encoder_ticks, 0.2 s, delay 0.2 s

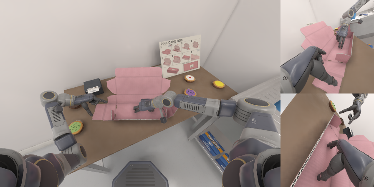R joints 39 71 -110 91 82 -30 -46, 469 -26 15, 31 3 -95, -1 100 3, 96, tips 15 -14 122, 24 105 124, 6 106 125, -10 40 66, -21 39 59. L joints 38 28 -3 78 66 -111 -57, 446 256 88, -10 -49 -86, -61 72 -34, 71, tips 16 12 123, 16 -104 124, 6 -44 74, -10 -40 66, -21 -39 60. Torso joints 573. Base. Head 0 50. Camera 107 0 630, 64 0 -77, 0 -100 0
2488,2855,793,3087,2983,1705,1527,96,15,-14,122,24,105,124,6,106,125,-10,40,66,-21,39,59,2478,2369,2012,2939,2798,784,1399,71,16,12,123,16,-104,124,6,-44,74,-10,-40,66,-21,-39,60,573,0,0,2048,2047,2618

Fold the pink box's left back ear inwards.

2477,2849,781,3070,2972,1702,1528,89,18,-9,123,27,91,128,6,107,125,-10,40,67,-21,39,59,2470,2393,2001,2940,2697,832,1543,71,16,12,123,16,-106,124,6,-43,75,-10,-40,66,-21,-39,60,572,0,0,2048,2049,2618
